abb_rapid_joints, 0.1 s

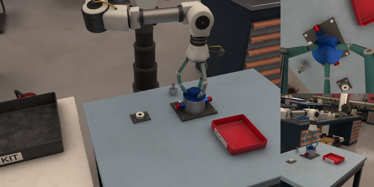R joints 74 23 -82 95 75 -93 131, 589 -24 88, 0 0 -100, 49 -87 0, 55, tips 0 -34 200, 29 17 199, -30 17 199. Torso joints 443. Camera 1407 -541 730, -78 28 -56, 36 93 -4
MoveAbsJ [73.7,23.2,-81.9,95.1,74.7,-92.7,131.2], vmax, fine, tool0;
g_MoveTo 55.4;
Set_thumb [0.0,-34.3,199.8];
Set_index [29.1,16.9,199.0];
Set_middle [-29.9,16.7,199.1];
Set_torso [443.0];

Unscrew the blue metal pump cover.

MoveAbsJ [73.0,23.1,-81.0,95.1,74.1,-93.3,147.0], vmax, fine, tool0;
g_MoveTo 55.6;
Set_thumb [0.0,-34.2,199.8];
Set_index [29.4,16.5,198.9];
Set_middle [-30.2,16.8,199.2];
